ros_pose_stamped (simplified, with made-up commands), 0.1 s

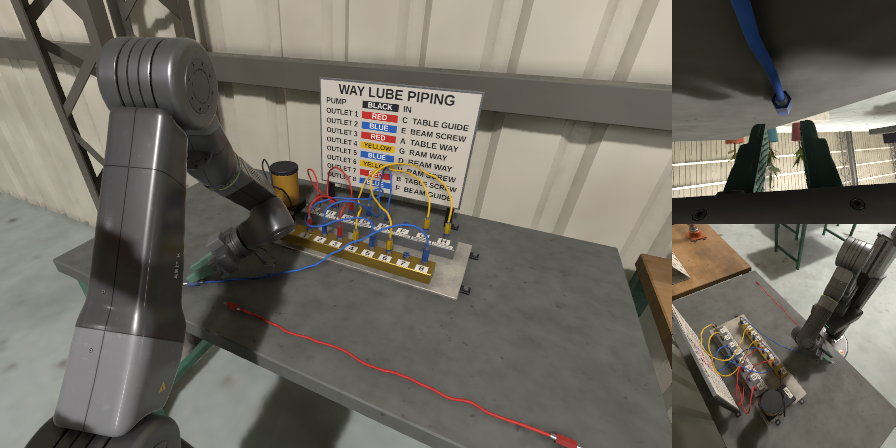R 408 276 836, -49 67 -55, -81 -59 0, 24. Base. Camera 27 -307 1356, 74 42 -53, 49 -87 0
pose: {position: {x: 0.4081, y: 0.2758, z: 0.8362}, orientation: {x: -0.785, y: 0.399, z: 0.422, w: 0.215}}
gripper: {position: 0.0244}
base: {forward: 0.0000, left: 0.0000, turn_left: 0.000}

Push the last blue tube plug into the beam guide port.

pose: {position: {x: 0.4070, y: 0.2770, z: 0.8184}, orientation: {x: -0.785, y: 0.400, z: 0.420, w: 0.215}}
base: {forward: 0.0001, left: 0.0000, turn_left: 0.000}
